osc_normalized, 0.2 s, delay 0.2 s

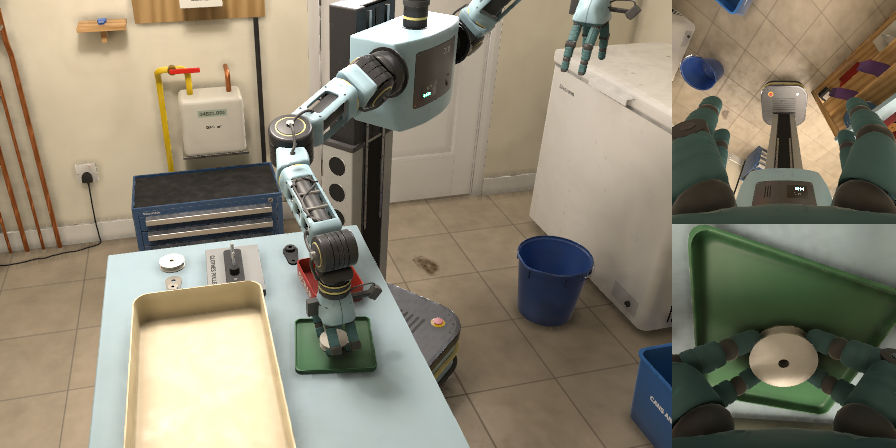R 305 -681 0, 0 0 -100, 83 -56 0, 34, tips 19 -25 112, 19 25 112, -19 25 112, -19 -26 112. L 475 2 421, 0 0 -100, 0 -100 0, 112, tips 19 66 131, 19 -66 131, -19 -66 131, -19 66 131. Base. Camera 883 -1462 859, -51 69 -52, 81 59 0

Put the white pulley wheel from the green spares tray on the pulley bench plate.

[0.002, 0.004, 0.101, 0.001, 0.001, 0.014, 0.66, 0.000, 0.000, 0.000, 0.000, 0.000, 0.000, 0.000, 0.000, 0.000, 0.000, 0.000, 0.000, 0.000, 0.000, 0.000, 0.000, 0.000, 0.000, -1.00, 0.000, 0.000, 0.000, 0.000, 0.000, 0.000, 0.000, 0.000, 0.000, 0.000, 0.000, 0.000, 0.000, 0.000, 0.000]
